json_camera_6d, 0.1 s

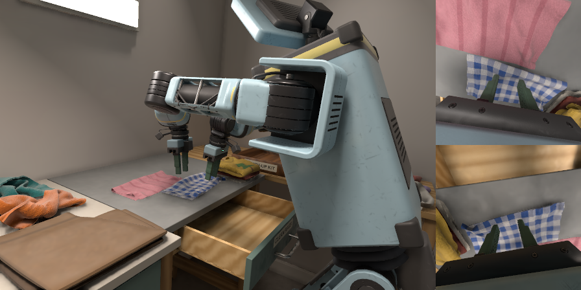R -25 113 1055, -20 94 26, -45 15 -88, 40. L -138 95 1079, 4 99 13, 41 -14 90, 40. Base. Camera 1192, 7 -98 -19
{"right": {"position": [-0.025, 0.113, 1.055], "rotation": [0.869, 0.294, -0.397, -0.452, 0.147, -0.880], "gripper": 0.040}, "left": {"position": [-0.138, 0.095, 1.079], "rotation": [-0.910, -0.021, 0.415, 0.413, -0.137, 0.900], "gripper": 0.040}, "base": [0.000, 0.000, 0.000]}

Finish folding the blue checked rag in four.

{"right": {"position": [-0.029, 0.117, 1.058], "rotation": [0.860, 0.303, -0.411, -0.467, 0.139, -0.873], "gripper": 0.040}, "left": {"position": [-0.129, 0.101, 1.089], "rotation": [-0.895, -0.032, 0.445, 0.445, -0.139, 0.885], "gripper": 0.040}, "base": [0.000, 0.000, 0.000]}
